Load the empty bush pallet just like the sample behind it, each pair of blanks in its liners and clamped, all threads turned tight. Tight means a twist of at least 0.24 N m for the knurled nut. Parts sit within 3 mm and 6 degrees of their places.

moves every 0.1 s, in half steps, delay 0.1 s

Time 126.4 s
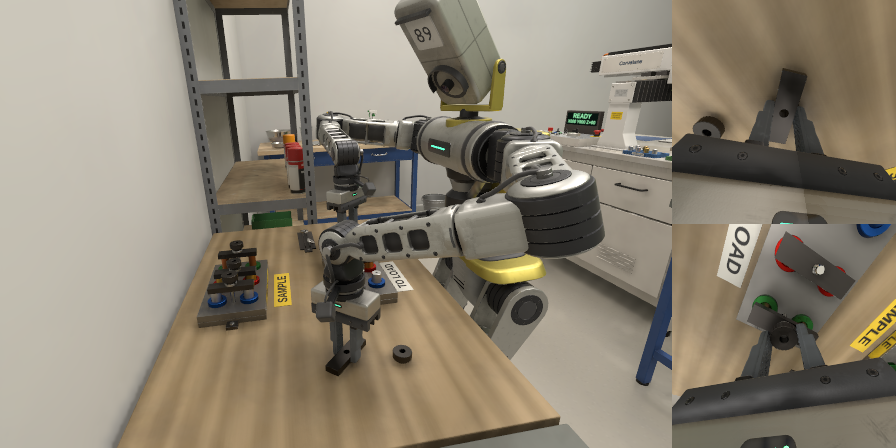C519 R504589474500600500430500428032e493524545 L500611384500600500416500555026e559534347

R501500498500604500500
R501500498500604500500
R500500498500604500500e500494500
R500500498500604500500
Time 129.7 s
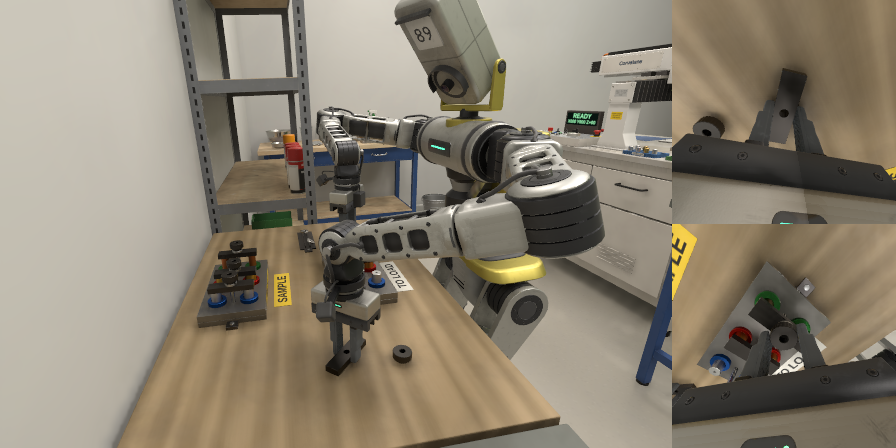C519 R504589474500600500544500590033e493520544 L500611384500600500416500555026e559534347

R500500498500528500500
R500500498498522500500
hold
hold
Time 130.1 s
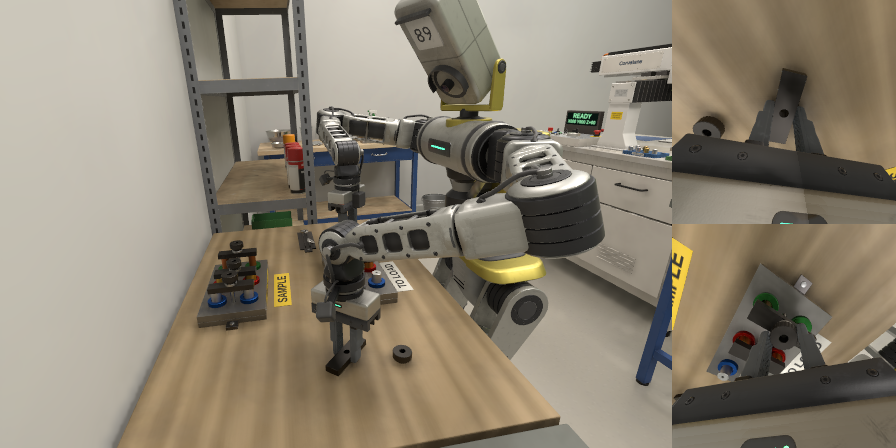C519 R504589474500600500555500584033e493520544 L500611384500600500416500555026e559534347

R500500500500512500500e501492498
R500500500500520500500
R500500500500516500500
hold
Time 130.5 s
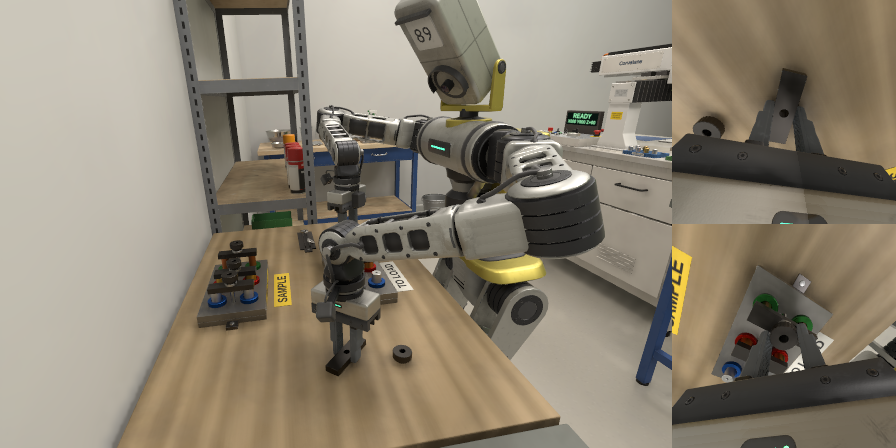C519 R504589474500600500560500580033e493519544 L500611384500600500416500555026e559534347

R500500500500504500500
hold
hold
R500500500500512500500
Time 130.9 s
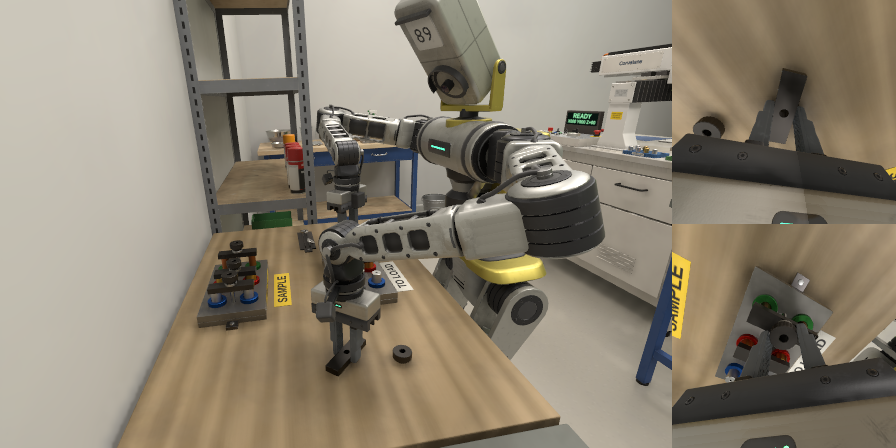C519 R504589474500600500563500578033e493519544 L500611383500600500416500555026e559534347

R500500500500520500500
R500500500500516500500
hold
hold
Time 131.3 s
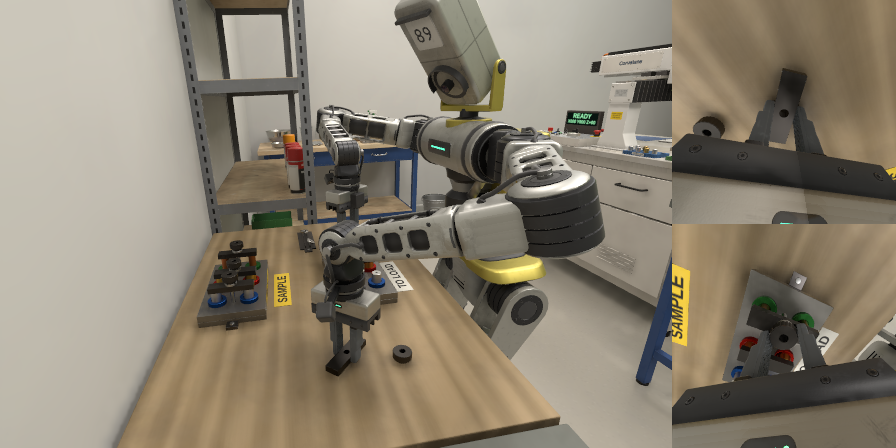C519 R504589474500600500569500572033e493519544 L500611383500600500416500555026e559534347

R500500500500502500512
hold
hold
R500498500
hold
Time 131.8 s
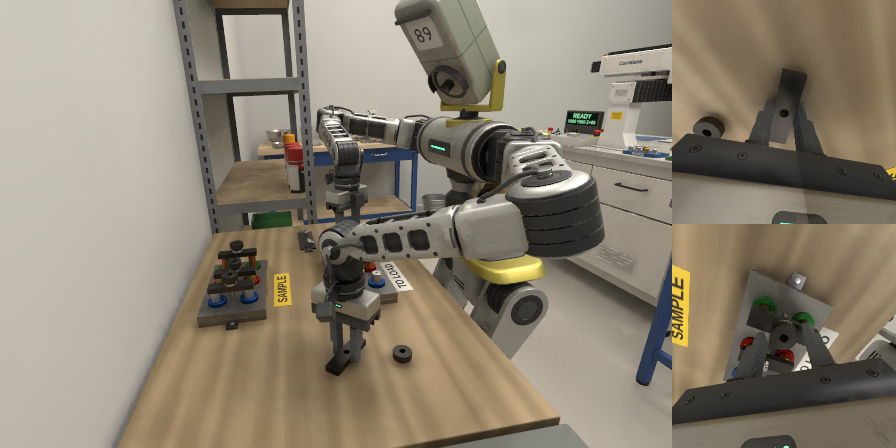C519 R504589474500600500570500572045e493519544 L500611383500600500416500555026e559534347

hold
hold
R500480500 L502480508500502500500
R495462505500498502500 L505460519500504500500
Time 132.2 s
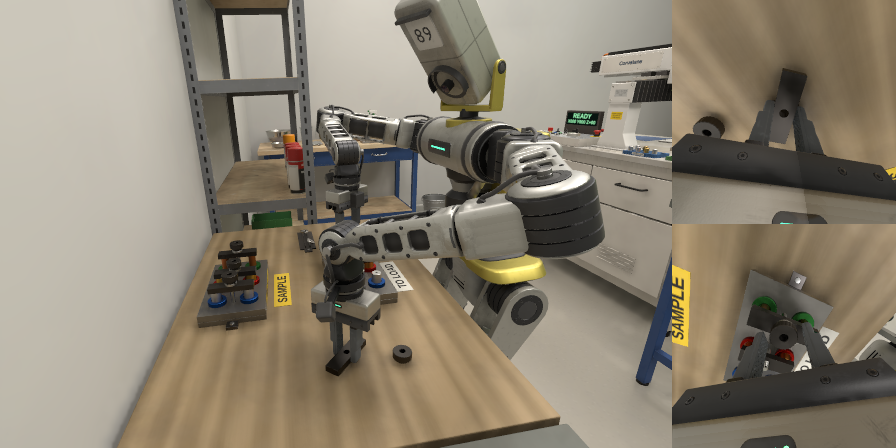C519 R504588474500600500570500571045e493519544 L500610384500600500416500555026e559534347

R474472535506482509500 L509442553500518500500
R451496568515466517489 L518436588500534500500
R441516583518452524500 L522440610500552500500
R444528580518444531500 L523446616500562500500e439472530
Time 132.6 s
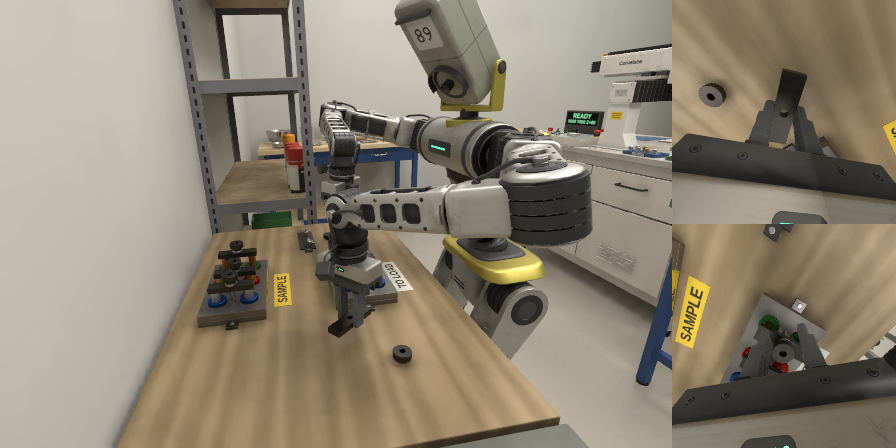C519 R497584483490599506557501582034e496516549 L503598397500600500428500569026e556531348

R444534574515440535500 L525450617500566498500
R446536571514440538500e531510564 L525454617500564498500
R446540573509442537500e544520584 L523466608502554500500
R448540571503444536500e562532598 L519478592502542500500
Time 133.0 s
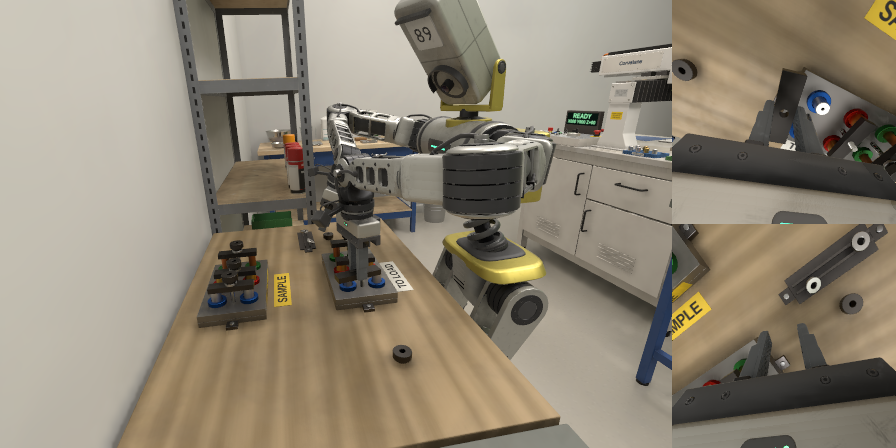C519 R485592499462592506516500599034e501518562 L508588422500600499467501595026e541526357

R454540563499454529500e569542594 L515494566500524500500
R462536555500466523500e570552581 L508506539500510500500
R471530540500480515500 L502506516502504500500
R482526525500490506500
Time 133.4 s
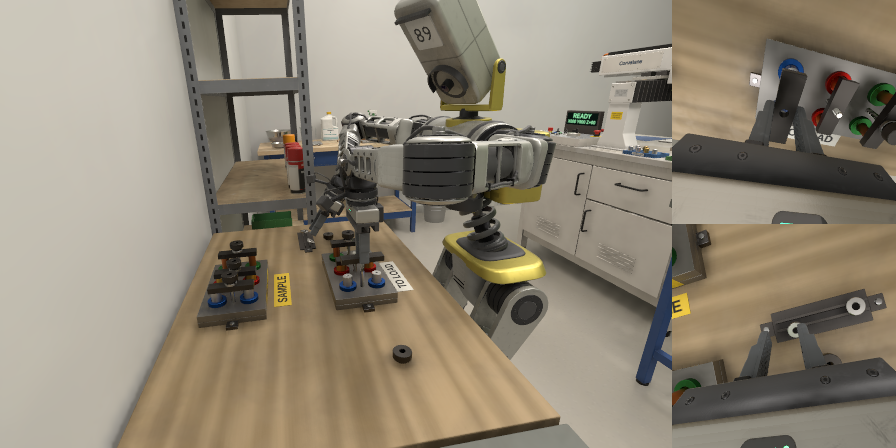C519 R475600512446583492485500599034e515526582 L511588435500600500483500599026e531524366

R490514511 L500500500
hold
hold
hold
R500502500 L500500500499500502500
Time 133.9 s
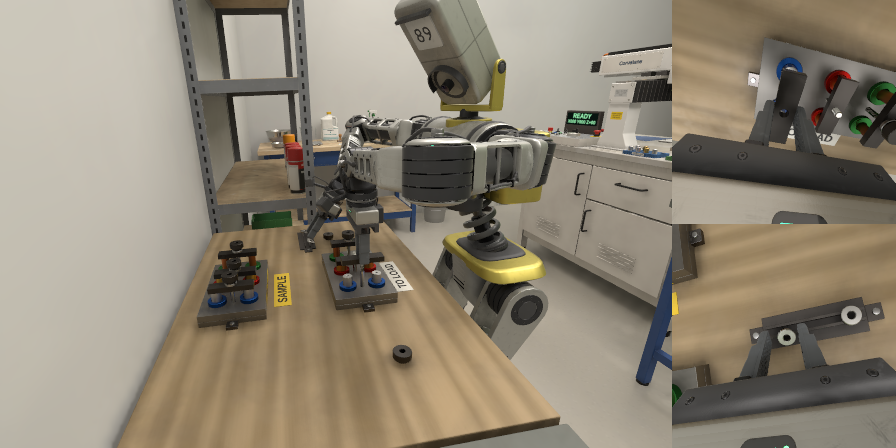C519 R474603514445583490483500598034e518529585 L511588435500600500483500599026e531525366

R502504501500502500500 L498502500498500509500
R502506501 L500504502498502509500
R502508500 L500508500
R500510500 L500510500
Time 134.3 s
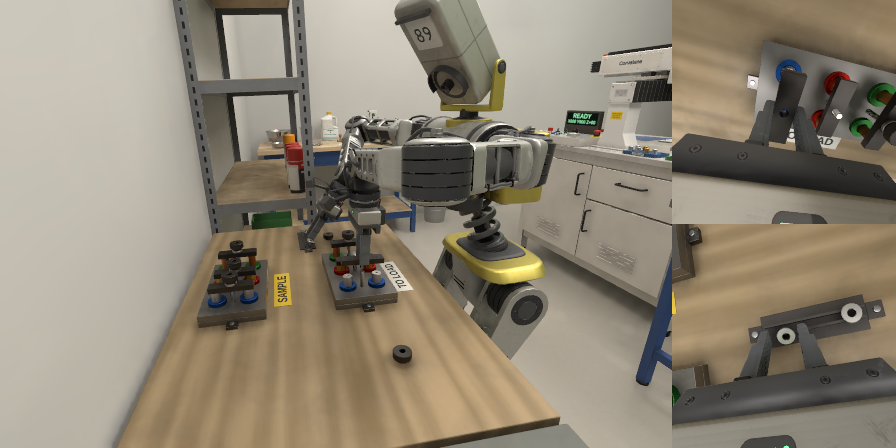C519 R474604515445583491483500599034e518530585 L511589435496600499484500599026e531525366

R498512500 L500510500
R500512500 L500510500
R500510500 L500510500
R500510500 L500510500
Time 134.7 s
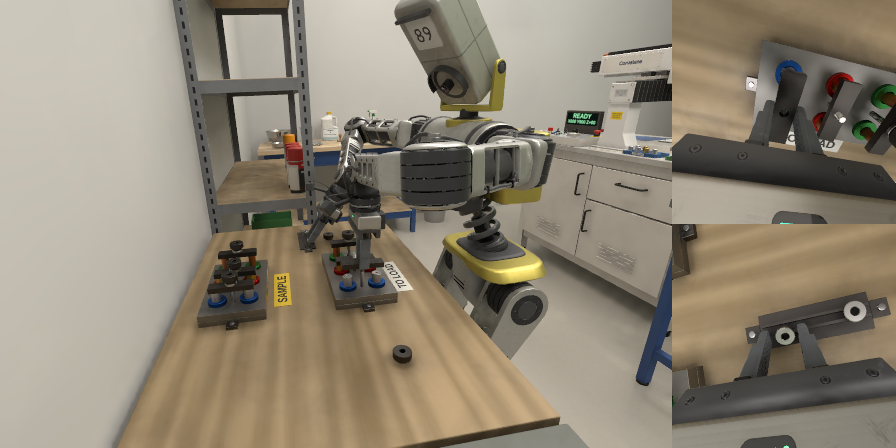C519 R474606515445583491484500599034e517531584 L511591435496600499484500599026e530526366

R500510500 L500510500
R500510500 L500510500
R500506500 L500508500
R500502500500500500466 L500508500
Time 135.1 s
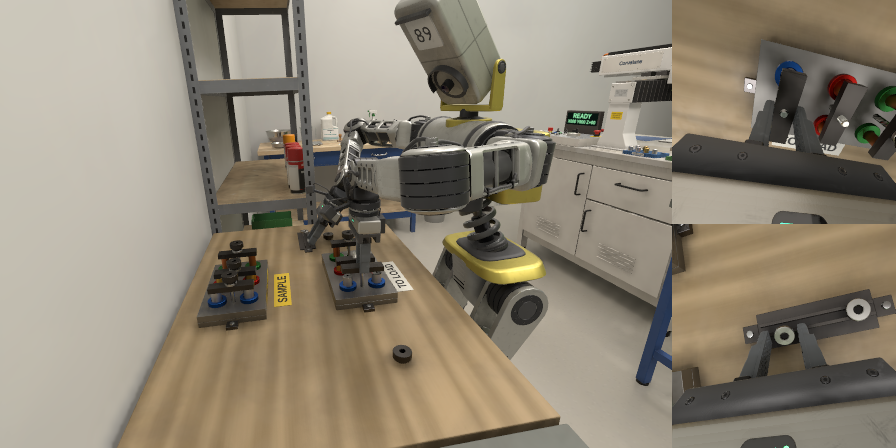C519 R474608515445583491484500599034e517532584 L511594435496600499484500599026e530528366

L500510500
R500500500 L500508500
L500504500
L500504500500500500512
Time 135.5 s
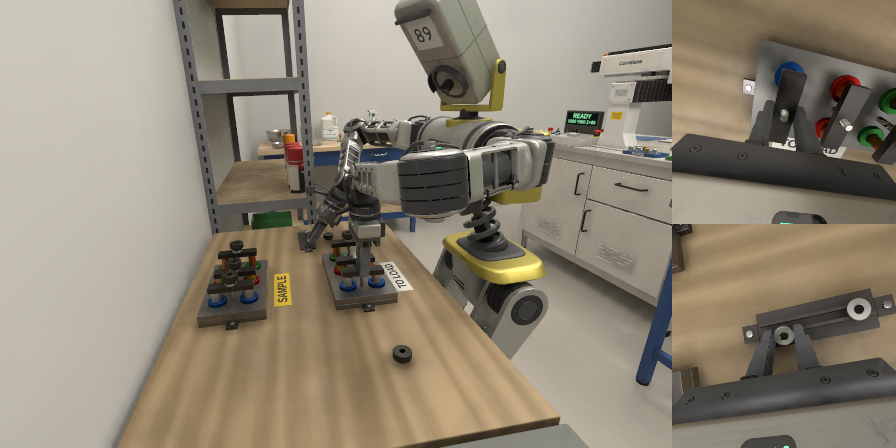C519 R474608515445583491484500599025e517532584 L510596435496600499484500599026e530529366

hold
L500502500
hold
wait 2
R501480498 L500482500
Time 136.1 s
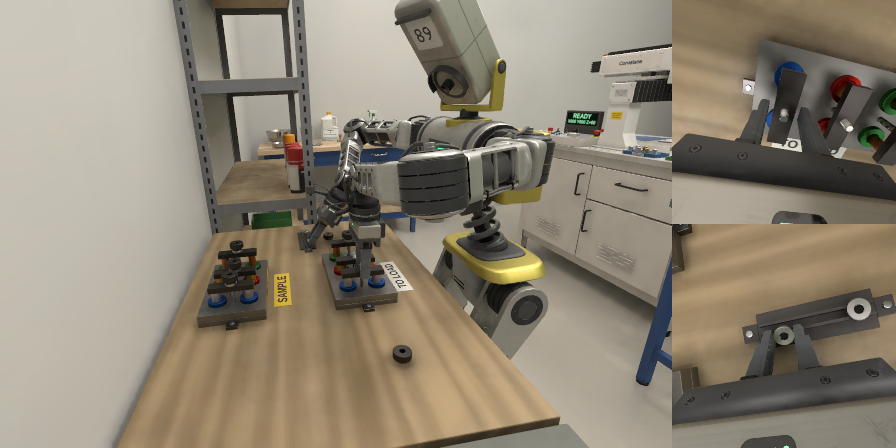C519 R474608515445583491484500599025e517532584 L511596435496600499484500599038e530529366

R506456490 L501462496500498500500
R520436466500500494500 L505442478500492500500
R534428438503500487500 L511436454500484500500e546466460
R544432415505500480500 L520460425502466500500e572480443
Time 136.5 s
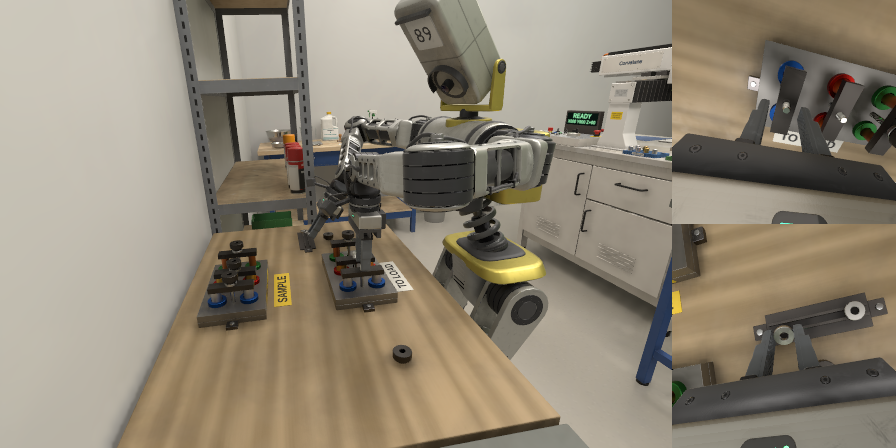C519 R476600512446583490484501599025e516529583 L511589433496600499482500598038e532526364

R552442402506500474500 L525492403501448498512e593500433
R557452397506500467500 L526516399501438496500
R558456395505500464500 L523522403501436498500
R558462395505500462500e454468390 L524528407501434498500
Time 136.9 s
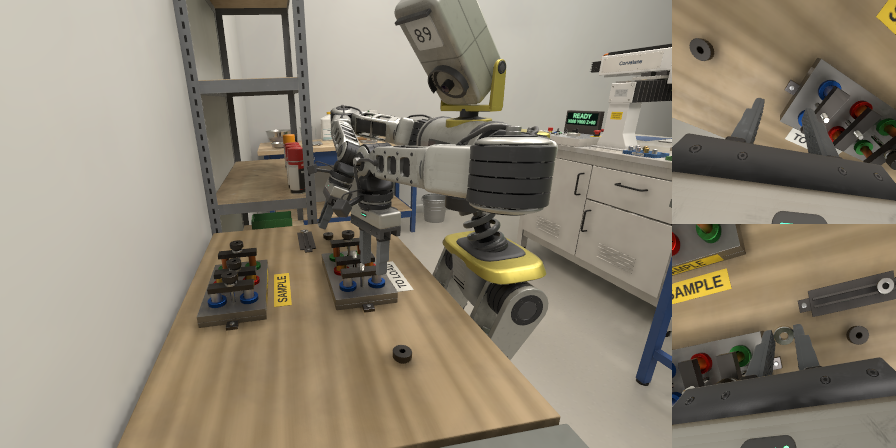C519 R486587492462592494484499599025e502519565 L516585415497600499450500586050e550524351

R559468392505500462500e463476386 L524532407501434498500
R559480392505498464500e471490384 L525538403501438498500
R558498395504498468500 L525542403500446498500
R548522414502500477500 L521544418500460498500
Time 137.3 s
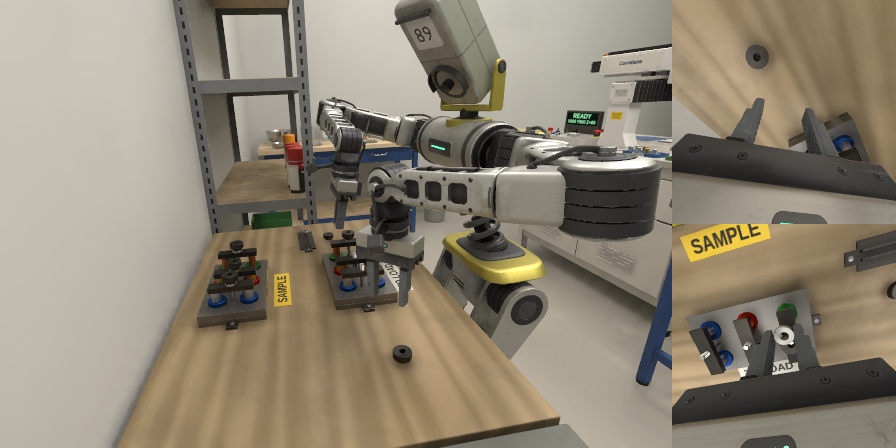C519 R499580469488599498483500599025e494514540 L521592394499600500415499553050e572530344

R536542437501500487500 L516544440500476500500
R518546466 L509540469500490500500
R507538486500500498500 L501532489
R500522498 L500518498
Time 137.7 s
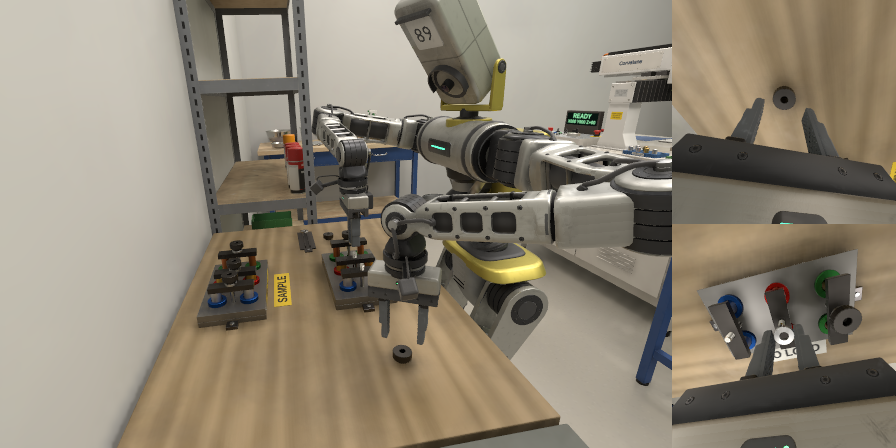C519 R507587455500600500483500598025e492519524 L524601381500600500406500535050e584533343

R498508500 L500506500
hold
hold
R500502500
R498504500 L500504500
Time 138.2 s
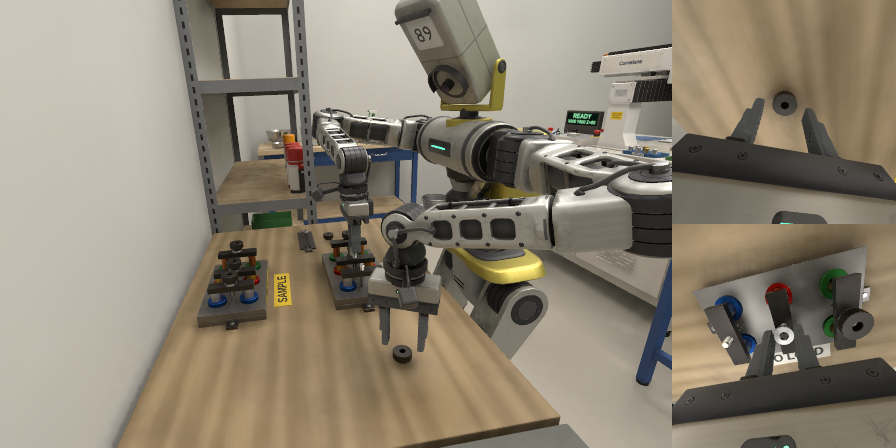C519 R507590454500600500483500599025e491521523 L524603381500600500406500535050e584533343

R498506500 L500508500
R498508500 L500510500
R500510500 L499510502
R500510500 L500512502
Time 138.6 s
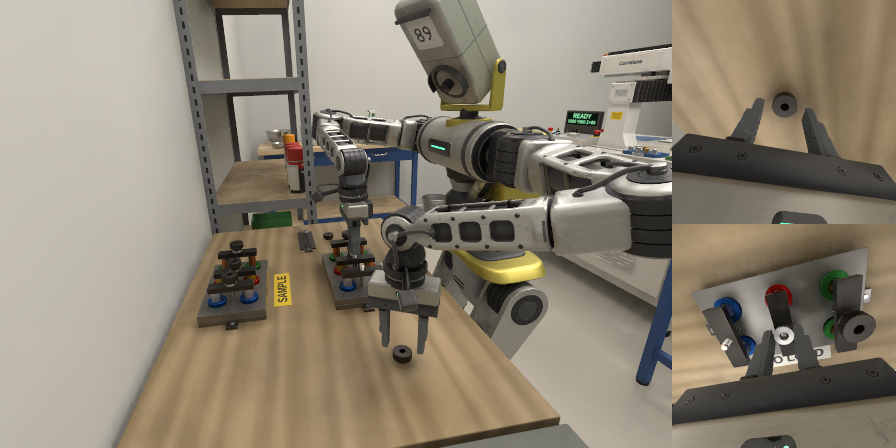C519 R507591454500600500483500599025e491521523 L524605381500600500406500535050e583533343

R500508500 L500512500
R500508500 L500512500
R500510500 L500512500
R500510500 L500512500
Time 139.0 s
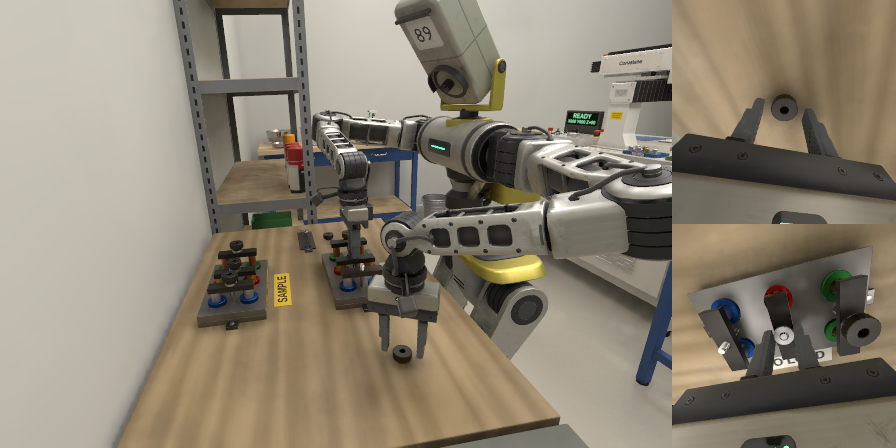C519 R507593454500600500483500599025e491522523 L524607381500600500406500535050e583533343

R500508500 L500508500
R500506500 L500506500
hold
hold
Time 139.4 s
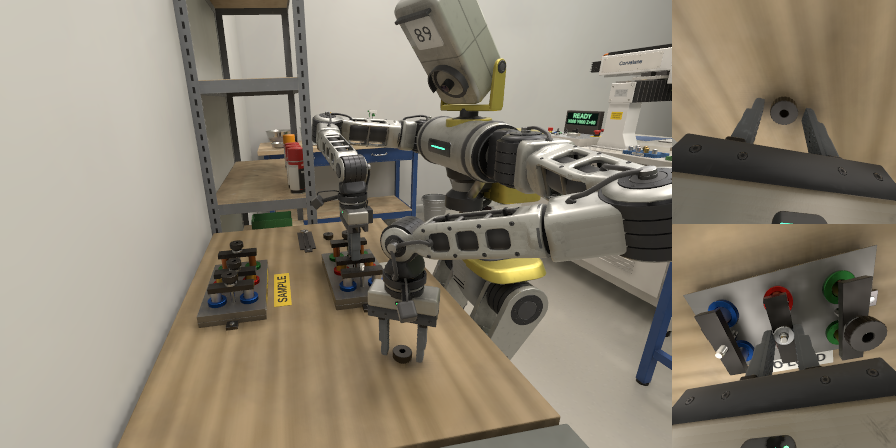C519 R507595454500600500483500599025e491523523 L524609381500600500406500535050e582534343

R500500500500500500513 L500500500500500500460
L500500500500500500460
L500500500500500500460
L500500500500500500490
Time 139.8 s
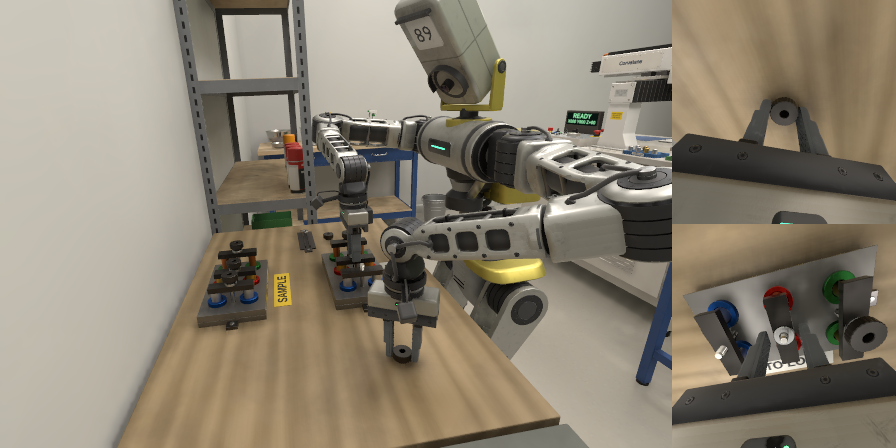C519 R507595454500600500483500599038e491523523 L524609381500600500406500535033e582534343

L500500500500500500490
L500500500500500500490
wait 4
R500482500
R497462505
R486440528500494500500
R474432554500488500500
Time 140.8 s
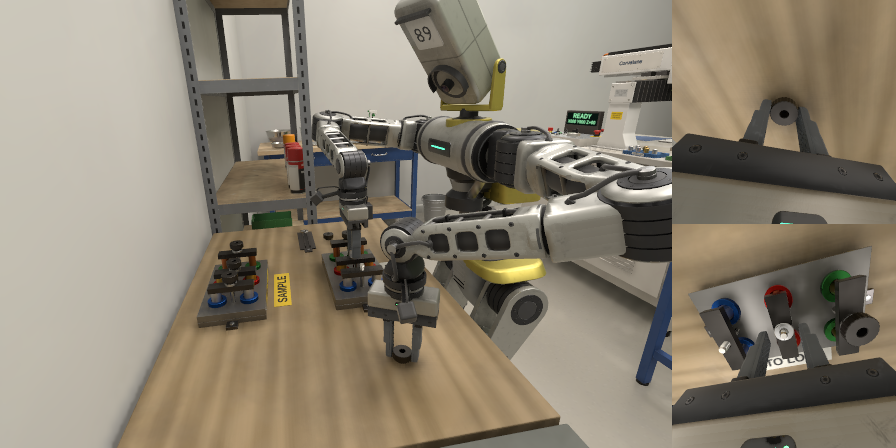C519 R507591455500600500483500599038e491521524 L524609381500600500406500535033e582534343

R462450580500474500500
R454478596500462500505
R450500605500452500500
R449514608500446500500e531516608
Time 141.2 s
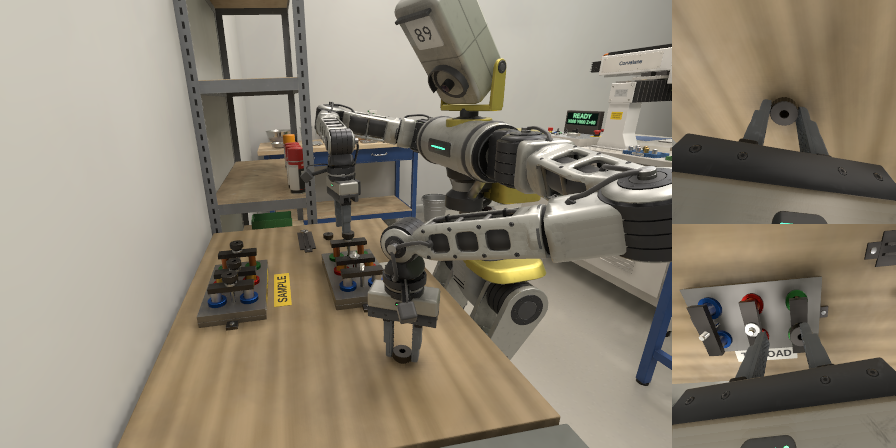C519 R499581470500600500465500594043e493517542 L524609381500600500406500535033e582534343

R448522606502442500500e537516596
R450526605502438500500
R450528605500438502500
R450530605500438502500
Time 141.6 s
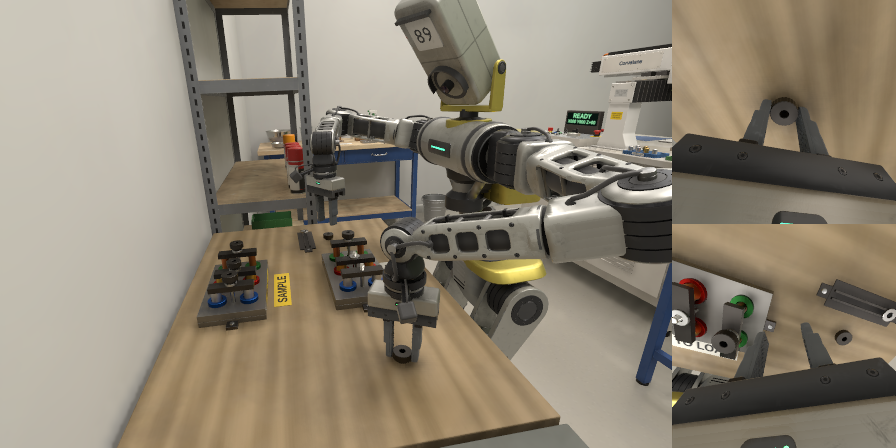C519 R488585493500600500430501572043e501522564 L524609381500600500406500535033e582534343

R452532603500440500500
R451534601502444500500
R451538601502450501500e542512545
R454540596500456502500
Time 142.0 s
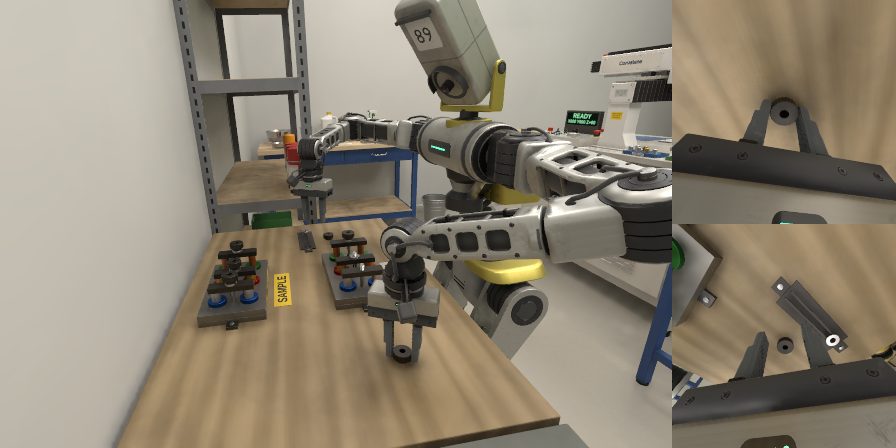C519 R478592515500600500407500536043e511527579 L524609381500600500406500535033e582534343

R459540584500466500500
R469540566500478500500
R480534542500488500500
R489528521
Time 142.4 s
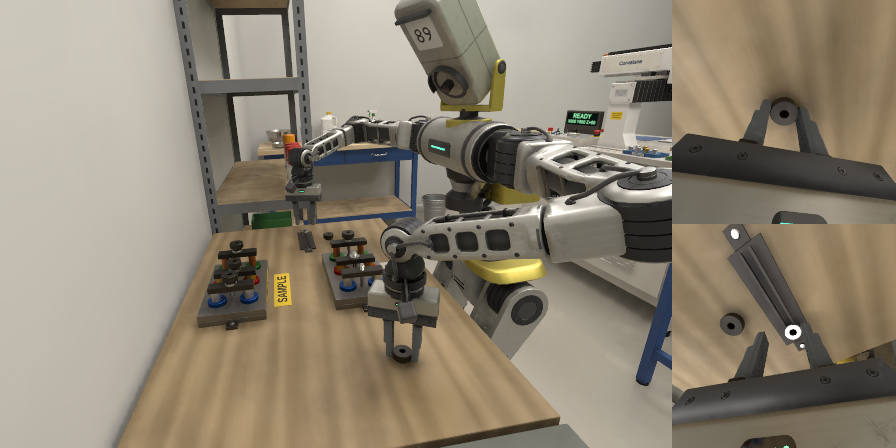C519 R469601533500600499401500511043e518530585 L524609381500600500406500535033e582534343

R496516507
hold
hold
R500498500
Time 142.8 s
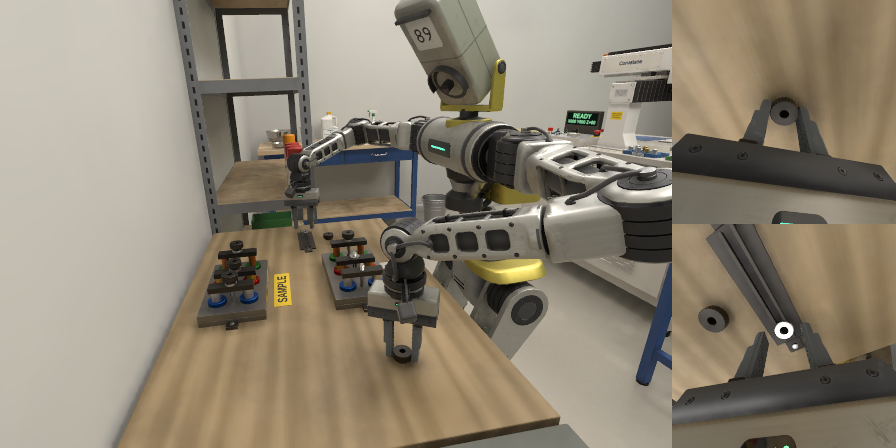C519 R468604536500600499400500509043e518531585 L524609381500600500406500535033e582534343

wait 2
R500504500
R500510500
R500516502
R500518500
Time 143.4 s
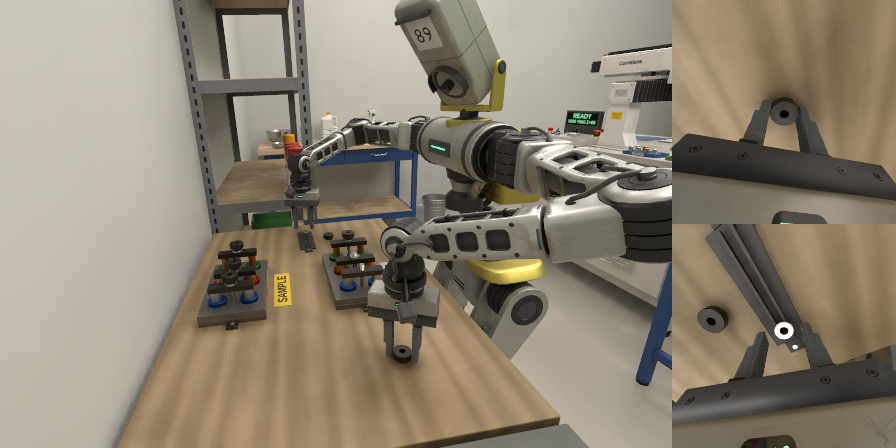C519 R468605536500600500400500509043e518532585 L524609381500600500406500535033e582534343

R500514500
R500508500
hold
hold
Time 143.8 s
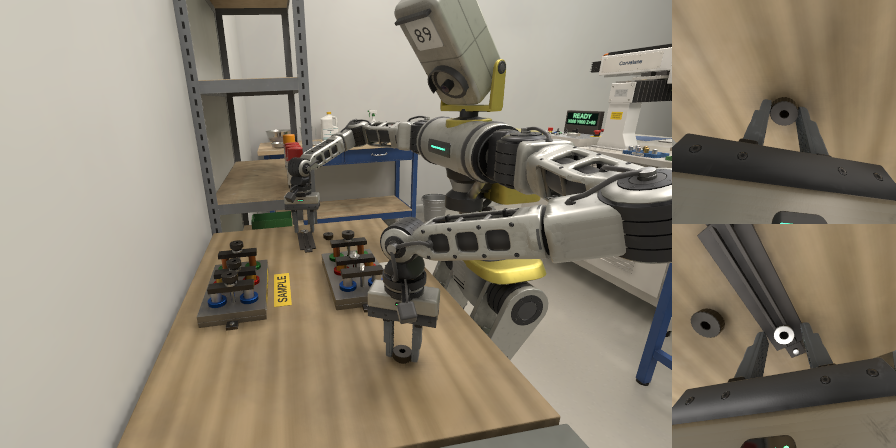C519 R468608536500600499400500509043e518533584 L524609381500600500406500535033e582534343

R500500500500500500460
R500500500500500500460
R500500500500500500468
hold
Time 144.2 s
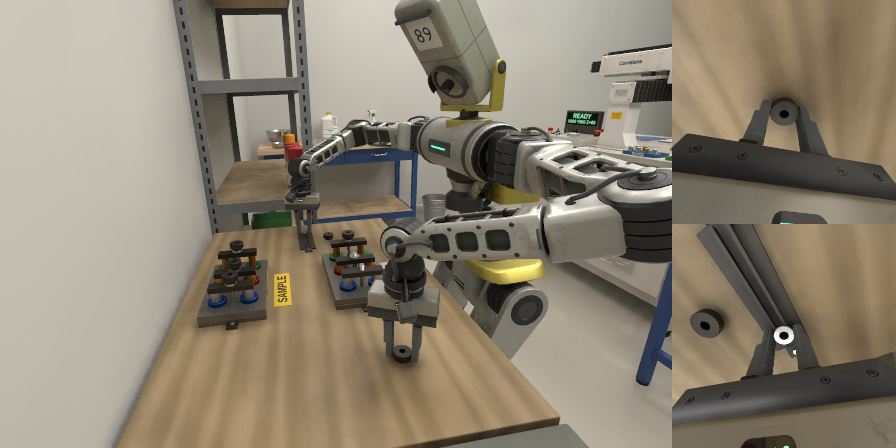C519 R468608536500600499400500509024e518533584 L524609381500600500406500535033e582534343

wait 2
R501478498
R504456493
R513436468500504502500
R526428438500508500500
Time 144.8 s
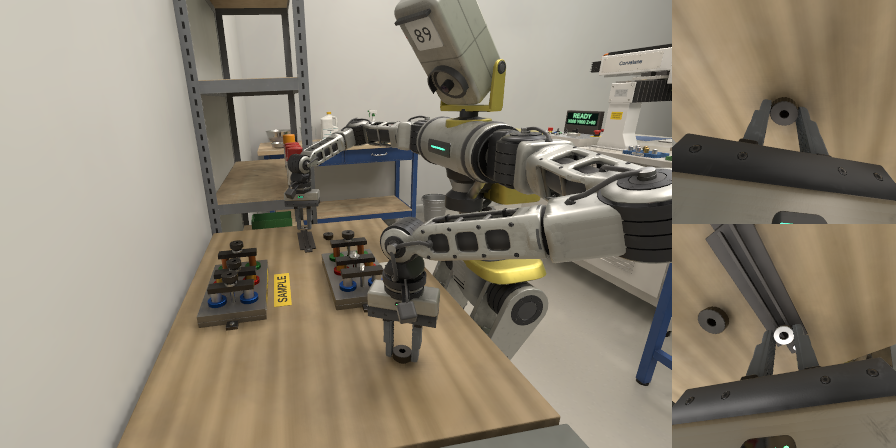C519 R468604536500600499400500509024e518531585 L524609381500600500406500535033e582534343

R535434411502512500500e471468474
R542448399501518498500
R547462391500522498500
R548472387500526500500
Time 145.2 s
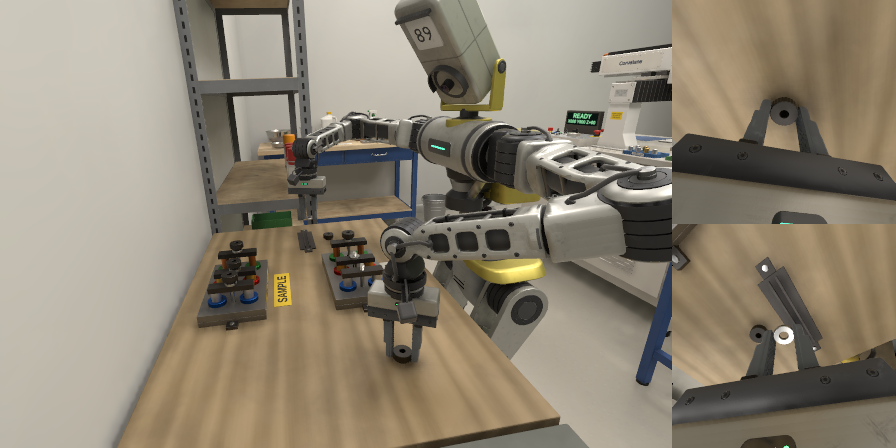C519 R475590519500600500402500518024e513526580 L524609381500600500406500535033e582534343

R547476385500530500500
R547480385498532500500e448478418
R548482387498532500500e452476409
R548484387498534499500e457480404
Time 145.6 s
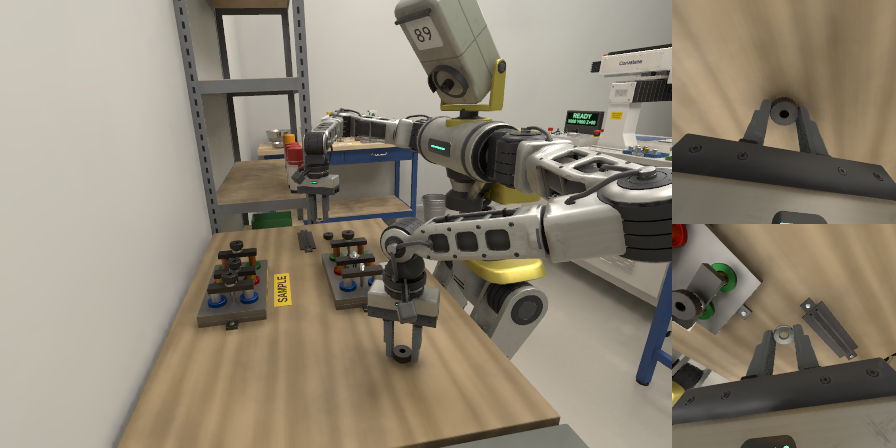C519 R485585494500600500408499538024e501522564 L524609381500600500406500535033e582534343

R547482385498534499500e463484396
R547484385500532500500e472482388
R547486385500530500500
R547490385498528500500
